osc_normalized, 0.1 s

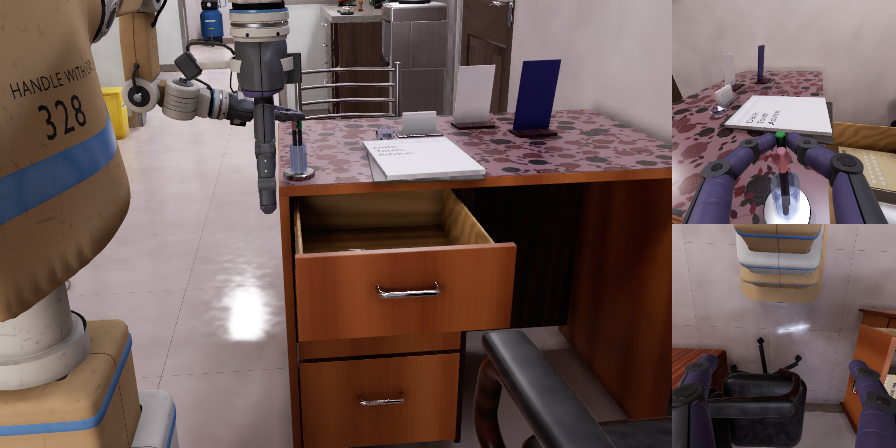R 283 25 373, 0 0 -100, 0 100 0, 126, tips 0 -74 146, 0 74 147. L 328 679 305, 95 24 -22, 24 -97 0, 7, tips 0 9 147, 0 -15 147. Camera 303 -669 585, 7 93 -36, 100 -8 -2

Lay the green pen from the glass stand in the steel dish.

[0.000, 0.000, 0.000, 0.000, 0.000, 0.000, -1.00, 0.000, 0.000, 0.000, 0.000, 0.000, 0.000, 0.000, 0.000, 0.031, 0.000, 0.000, 0.000, 1.00, 0.000, -0.027, -0.011, 0.000, 0.043, -0.017]
